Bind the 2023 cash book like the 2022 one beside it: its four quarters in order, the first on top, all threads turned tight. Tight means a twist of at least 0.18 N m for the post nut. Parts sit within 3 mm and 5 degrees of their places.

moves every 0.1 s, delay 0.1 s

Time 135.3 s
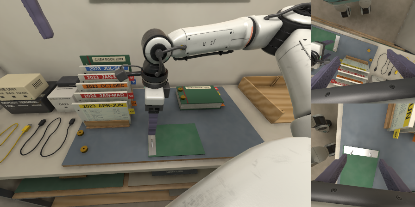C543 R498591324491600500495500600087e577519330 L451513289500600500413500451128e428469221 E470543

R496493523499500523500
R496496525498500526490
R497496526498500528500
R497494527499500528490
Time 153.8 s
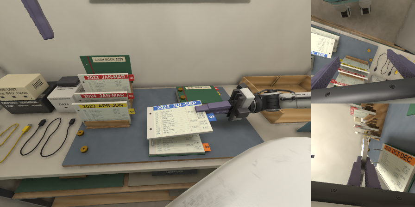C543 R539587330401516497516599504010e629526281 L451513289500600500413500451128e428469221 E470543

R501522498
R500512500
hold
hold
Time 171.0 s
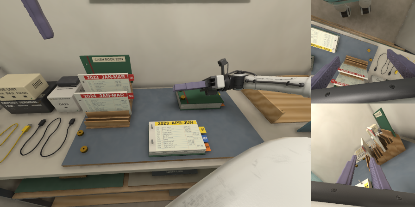C543 R519577357401508494501565576036e620542301 L451513289500600500413500451128e428469221 E470543

R470503522526500505500
R469503522526500504497
R467504521525500504500e474514523
R464504519524500504500
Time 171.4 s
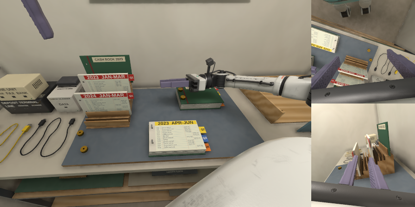C543 R505579367400503496497529596029e611549311 L451513289500600500413500451128e428469221 E470543

R460507514518500503500
R459510508511500501500
R467507503506500501500
R478505500502501500497
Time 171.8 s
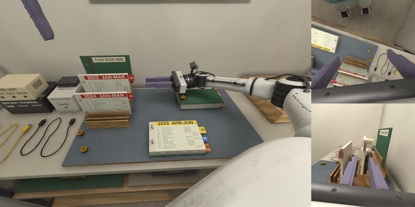C543 R488582373400500495495502600029e598556320 L451514289500600500413500451128e428469221 E470543

R490503499
R497501499
hold
hold
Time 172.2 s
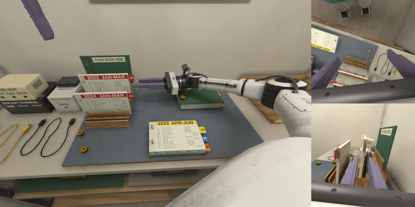C543 R482583373400500495495500600026e595558322 L451514289500600500413500451128e428469221 E470543

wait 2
R492500500
R483500500
R477500499
R475500499
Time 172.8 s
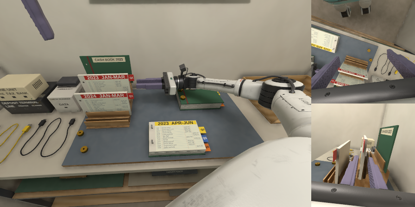C543 R478584373400500496496500600026e593559323 L451514289500600500413500451128e428469221 E470543

R475499499e484501508
R476499499
R480500499
R485500499
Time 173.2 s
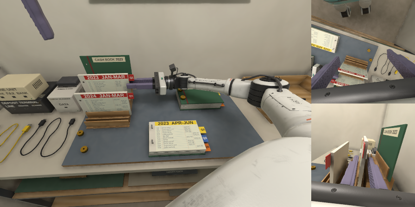C543 R467583373400500495495500600026e586560326 L451513289500600500413500451128e428469221 E470543

R492500500
hold
hold
R501500500500500500474
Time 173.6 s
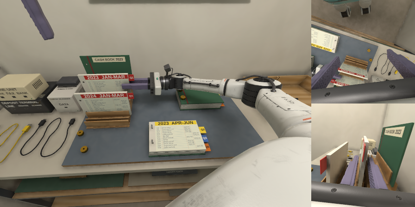C543 R463583372400500496496500600026e583561327 L451513289500600500413500451128e428469221 E470543

hold
hold
hold
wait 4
R507492500
